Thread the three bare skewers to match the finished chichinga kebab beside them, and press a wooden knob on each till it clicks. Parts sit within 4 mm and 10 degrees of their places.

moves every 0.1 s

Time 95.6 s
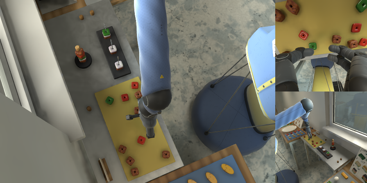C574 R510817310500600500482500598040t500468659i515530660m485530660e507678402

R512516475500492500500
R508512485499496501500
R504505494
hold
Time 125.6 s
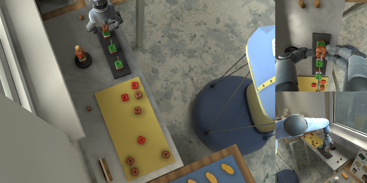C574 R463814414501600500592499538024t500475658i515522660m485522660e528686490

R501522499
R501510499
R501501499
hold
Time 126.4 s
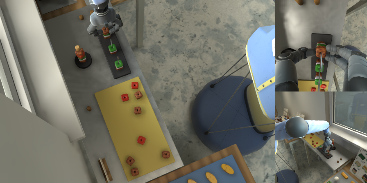C574 R463818414500600500592500538025t500475659i515522660m485522660e527689490

Rt500498499i500502500m500502500
Rt500497500i500504500m500504500
Rt500496500i500505500m500505500
Rt500495500i500506500m500507500
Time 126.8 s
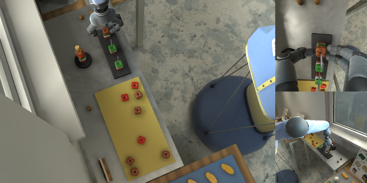C574 R463818414500600500592500538033t500471659i515527660m485526660e527689490

Rm500505500
hold
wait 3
R501497500
R501487500
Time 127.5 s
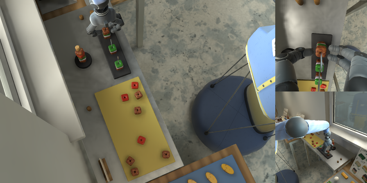C574 R462818414500600500592500538040t500468658i515530660m485530660e527689490

R501476499
R502465499
R502461498e507482500
R503463490
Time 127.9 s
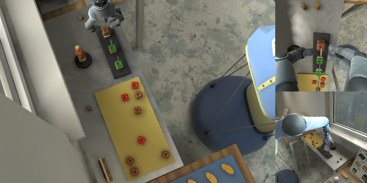C574 R463805414500600500592500538040t500468658i515530660m485530660e530683491

R505469480500499500500
R508477465500498500500
R510483454501496500500e486488471
R511489447501495500500e482489464
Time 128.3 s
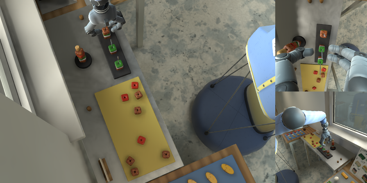C574 R465795401499600500591501541040t500468658i515530660m485530660e528677483

R511493444500494500500e482493464
R512498445499494499500e481498464
R512502445499493499500e481500463
R512504445500493500500
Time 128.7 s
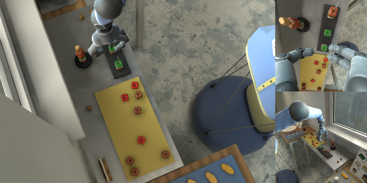C574 R469794381500600500588500548040t500468658i515530660m485530660e520673467

R513505445500493500500
R512505445499493500500
R512507446499494500500e484504459
R512508446499494500500e485504456
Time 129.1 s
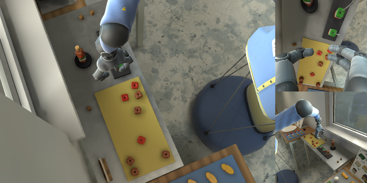C574 R474797357500600501582500557040t500468658i515530660m485530660e513674448

R512509445499493500500e486506455
R512510446499493501500
R512510446499493501500
R512511446500493500500
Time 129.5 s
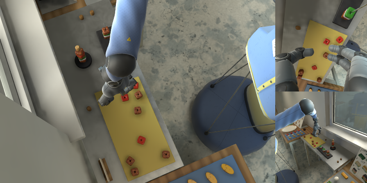C574 R480802331500600500575500566040t500468658i515530660m485530660e508676428

R512512446500493500500e492510451
R512513446499494501500e495509451
R512513447499494501500
R511514448499493500500
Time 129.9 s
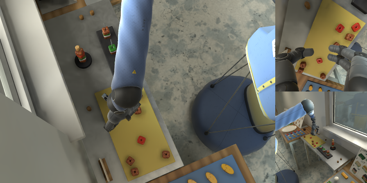C574 R484808308500600501569500573040t500468658i515530660m485530660e506680406

R511514447499493500500
R512516448500494501500
R512516448500494501500
R512518448499495501500e505517450
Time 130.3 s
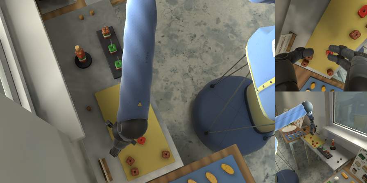C574 R489815286500600501561499579040t500468658i515530660m485530660e506686384

R511519451499496501500
R508516462
R506512473
R503506487499500500500
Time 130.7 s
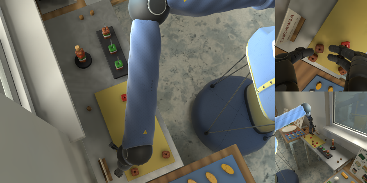C574 R492823269500600501558499581040t500468658i515530660m485530660e509693367

hold
hold
hold
hold
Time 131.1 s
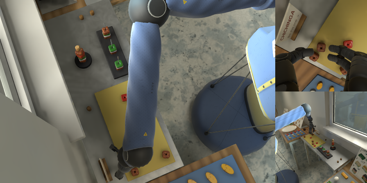C574 R492823268500600500558500581040t500468658i515530660m485530660e509693367

hold
hold
R501500501
hold
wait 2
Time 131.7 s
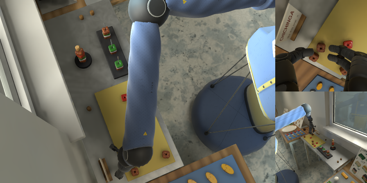C574 R492823269500600500558500581040t500468658i515530660m485530660e509693367

R500508499
R500517498
R501519498
R501515499
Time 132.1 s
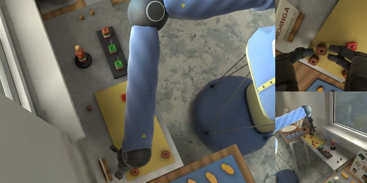C574 R492829268500600500558500581040t500468658i515530660m485530660e508698366

R501508500
hold
hold
hold
hold
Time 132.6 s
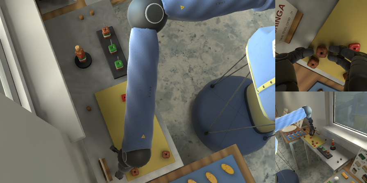C574 R492832268500600500558500581040t500468658i515530660m485530660e508699366

Rt500507500i500495500m500495500
hold
Ri500495500m500495500
Ri500495500m500495500
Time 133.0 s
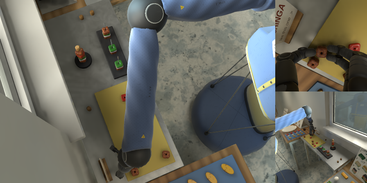C574 R492832268500600500558500581029t500474658i515525660m485526660e508699366

Rt500501500i500495500m500495500
Rt500497500i500495500m500495500
Rt500499499i500500499m500499499
Rt500501499i500499499m500499499
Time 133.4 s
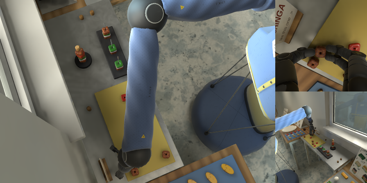C574 R492831268500600500558500581027t500472658i515522660m485522660e508699366

Rt500505498m500499498
Ri500498499
Rt500505499i500496499m500496499
hold
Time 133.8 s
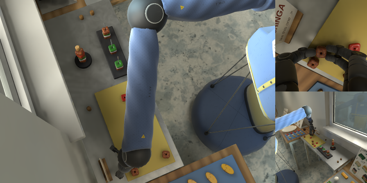C574 R492832268500600500558500581025t500475658i515522660m485522660e508699366

R501496500
R501490500t500504499i500496499m500496499
R501483500
R501477502t500505498i500496498
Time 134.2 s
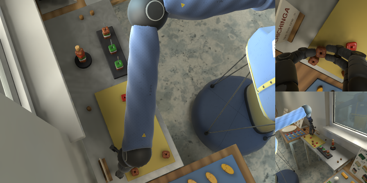C574 R492827268500600500558500581024t500475658i515522660m485522660e508697366

R499471510500501500500
R496466523500502500500e499477524
R495466536500504500500e497476535
R494469543500505500500e496479542
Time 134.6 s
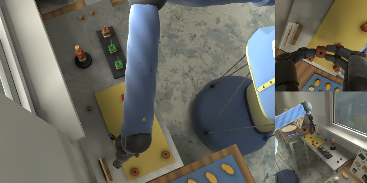C574 R490814280499600500561501579024t500475658i515522660m485522660e508687377

R493472548501506500500
R492475549501507499500
R492477549500507499500
R492479550501507499500
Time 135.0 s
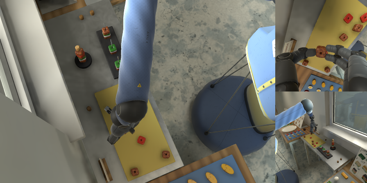C574 R487805298499600499568501573024t500475658i515522660m485522660e506680399

R492481551501507499500e502488546
R492482550501508500500e504488546
R492482552501508500500e505492547
R493483551501507500500e507493547
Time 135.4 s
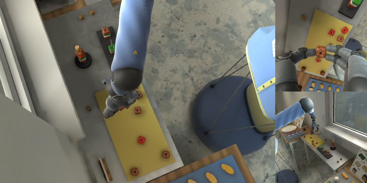C574 R483796323499600499577501564024t500475658i515522660m485522660e508674420

R492484551501507499500e508493546
R492485551501507499500e509495545
R492486552501508500500e511496546
R493488553501508500500e513497545
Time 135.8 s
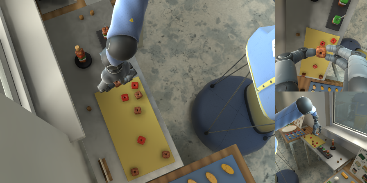C574 R479791346499600500583501555024t500475658i515522660m485522660e512671441

R492487553501507500500e514498544
R492488552501507500500e515498543
R492490552501507500500e515500542
R492490553501507500500e516502541
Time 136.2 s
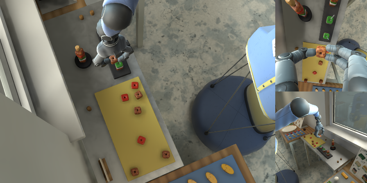C574 R475787366499600500588501547024t500475658i515522660m485522660e519670461

R492491552501506499500e517503540
R492493551501505500500e517504536
R493494545501504500500e516503531
R496496533
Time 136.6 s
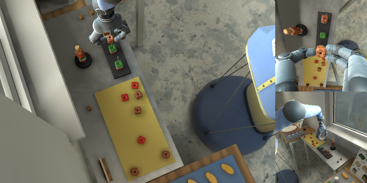C574 R471784388500600499591500541024t500475658i515522660m485522660e527671477

R497498521501501500500
R499498511
R500498505
hold
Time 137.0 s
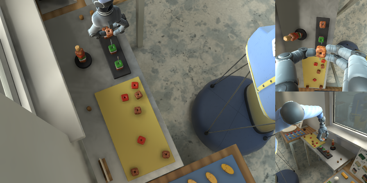C574 R470784394500600500592500540024t500475658i515522660m485522660e529672481

hold
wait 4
R501498498
hold
hold
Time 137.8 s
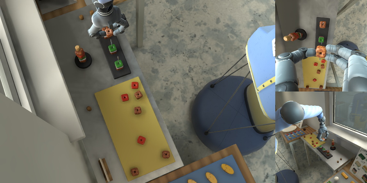C574 R470784394500600500592500540024t500475658i515522660m485522660e529671481

hold
R502507500
R502517501
R501525501
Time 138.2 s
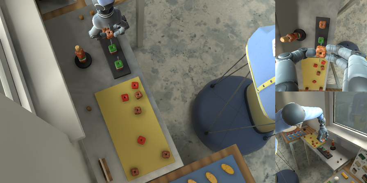C574 R470789395500600500592500540024t500475658i515522660m485522660e528674481

R501528500500499500500e493515501
R502522499e495511501
R502513499
R502508499
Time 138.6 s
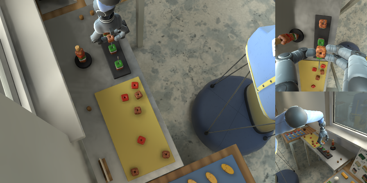C574 R470797395500600500591500541024t500475658i515522660m485522660e526678481

R501509499
R501517500
R501526500
R501533499e492519500
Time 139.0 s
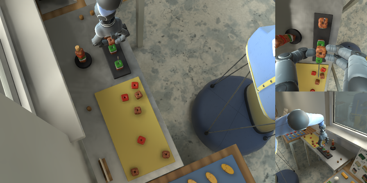C574 R470807395500600500591500540024t500475658i515522660m485522660e524683481

R501534499e492518499
R502527499
R501517499
R501507499
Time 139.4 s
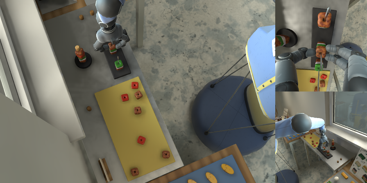C574 R470818395500600501591500540024t500475658i515522660m485522660e521688479

hold
hold
Rt500503499i500497499
R501499499t500501500i500499500m500499500
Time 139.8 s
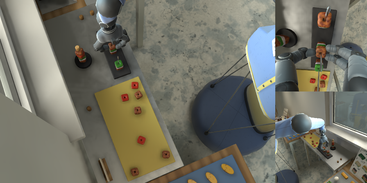C574 R470818395500600500591500540024t500475658i515522660m485522660e521689480

Rt500499500i500501500m500501500
Rt500498500i500502500m500502500
Rt500497500i500503500m500504500
Rt500496500i500504500m500504500
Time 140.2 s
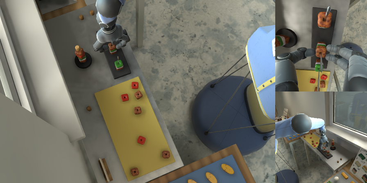C574 R470818395500600500591500540030t500472658i515524660m485525660e521689480

Rt500494500i500507500m500507500
Rt500496500
Rt500498500
hold
hold
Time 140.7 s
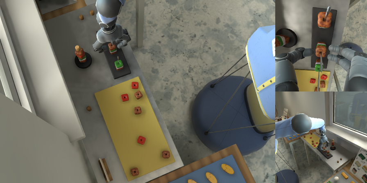C574 R470818395500600500591500540041t500468658i515531660m485531661e521689480

hold
R501497500
R501487500
R502476499
R502467499
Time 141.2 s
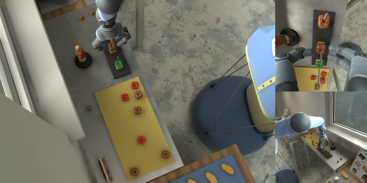C574 R470812395500600500591500540041t500468658i515531660m485531661e522687481

R502465498e507483501
R504471491e504485497
R508483482500501500500e497492489
R513494467500503500500e490497481
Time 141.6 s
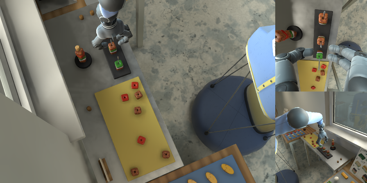C574 R472802391500600500592500540041t500468658i515531660m485531661e524680479

R518499455500504500500e484501472
R521504449500505500500e482502467
R522507447500506500500
R523510449500506500500
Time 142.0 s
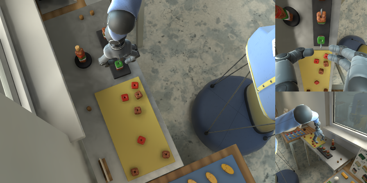C574 R481805368499600501595500532041t500468658i515531660m485531661e517680465

R523511448499506500500
R522513449499507500500e482510461
R521514449499507500500e483510457
R521515449499506500500e484513457
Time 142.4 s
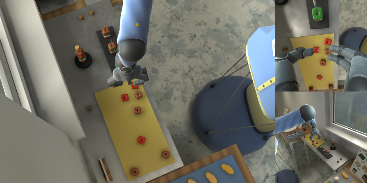C574 R490811347499600501598500522041t500468658i515531660m485531661e509683447

R521517450499506500500e485516457
R521519452499506500500e486518457
R520521456499505500500e488519459
R516520465
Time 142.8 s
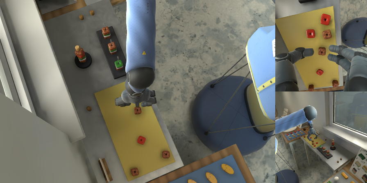C574 R498820327500600500599500514041t500468658i515531660m485531661e503689427

R510516476499501500500
R505509489
R503502497
R502498499500500500500
